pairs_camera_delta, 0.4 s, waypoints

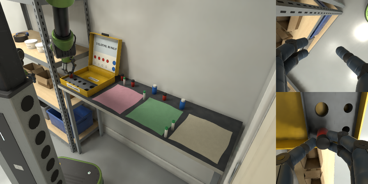R -503 -148 1392, -2 84 54, -56 44 -70, 16, tips 0 -17 145, 12 16 146, -12 16 146. L -695 -43 1212, 2 48 88, -7 88 -48, 50, tips 0 34 145, 12 -32 147, -12 -32 147. Base. Camera 718, 2 -84 -54

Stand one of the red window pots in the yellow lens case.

R: position x=+0 y=+10 z=+7 grip=-15 thumb thumb_x=+0 thumb_y=+8 thumb_z=-3 index index_x=+0 index_y=-7 index_z=-2 middle middle_x=+0 middle_y=-8 middle_z=-3 | L: position x=+0 y=+0 z=+0 rotation rx=+0.1 ry=+0.0 rz=+0.0 grip=+1 thumb thumb_x=+0 thumb_y=+0 thumb_z=+0 index index_x=+0 index_y=+0 index_z=+0 middle middle_x=+0 middle_y=+0 middle_z=+0 | base forward=+0 left=+0 turn_left=+0.0
